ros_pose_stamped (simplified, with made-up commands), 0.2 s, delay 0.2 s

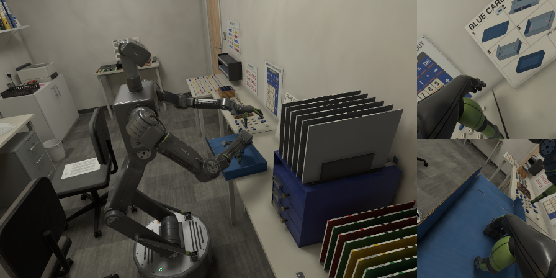R 476 6 17, 0 0 -100, 2 100 0, 51, tips 15 14 125, 21 80 125, 4 80 125, -13 80 121, -27 82 110. L 662 253 107, 41 -4 -91, -91 7 -41, 96, tips 15 12 123, 21 -106 124, 4 -106 125, -12 -107 121, -28 -104 102. Base. Camera 180 -1101 834, 11 86 -50, 98 -19 -10
right_pose: {position: {x: 0.4762, y: 0.0059, z: 0.0173}, orientation: {x: 0.012, y: 1.000, z: 0.002, w: 0.000}}
right_gripper: {position: 0.0509}
right_thumb: {thumb_x: 0.0154, thumb_y: 0.0137, thumb_z: 0.1249}
right_index: {index_x: 0.0209, index_y: 0.0795, index_z: 0.1253}
right_middle: {middle_x: 0.0037, middle_y: 0.0798, middle_z: 0.1250}
right_ring: {ring_x: -0.0126, ring_y: 0.0803, ring_z: 0.1214}
right_little: {little_x: -0.0274, little_y: 0.0821, little_z: 0.1097}
left_pose: {position: {x: 0.6625, y: 0.2529, z: 0.1074}, orientation: {x: -0.662, y: 0.719, z: -0.155, w: 0.142}}
left_gripper: {position: 0.0960}
left_thumb: {thumb_x: 0.0151, thumb_y: 0.0123, thumb_z: 0.1228}
left_index: {index_x: 0.0209, index_y: -0.1061, index_z: 0.1240}
left_middle: {middle_x: 0.0037, middle_y: -0.1063, middle_z: 0.1253}
left_ring: {ring_x: -0.0123, ring_y: -0.1068, ring_z: 0.1215}
left_little: {little_x: -0.0280, little_y: -0.1041, little_z: 0.1024}
base: {forward: 0.0000, left: 0.0000, turn_left: 0.000}

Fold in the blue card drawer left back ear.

right_pose: {position: {x: 0.4754, y: 0.0054, z: 0.0050}, orientation: {x: 0.012, y: 1.000, z: 0.004, w: -0.001}}
right_gripper: {position: 0.0505}
right_thumb: {thumb_x: 0.0151, thumb_y: 0.0141, thumb_z: 0.1242}
right_index: {index_x: 0.0213, index_y: 0.0791, index_z: 0.1256}
right_middle: {middle_x: 0.0038, middle_y: 0.0798, middle_z: 0.1249}
right_little: {little_x: -0.0273, little_y: 0.0822, little_z: 0.1097}
left_pose: {position: {x: 0.6623, y: 0.2529, z: 0.1076}, orientation: {x: -0.662, y: 0.719, z: -0.155, w: 0.142}}
left_thumb: {thumb_x: 0.0155, thumb_y: 0.0129, thumb_z: 0.1229}
left_index: {index_x: 0.0208, index_y: -0.1063, index_z: 0.1243}
left_middle: {middle_x: 0.0037, middle_y: -0.1065, middle_z: 0.1252}
left_little: {little_x: -0.0279, little_y: -0.1042, little_z: 0.1024}
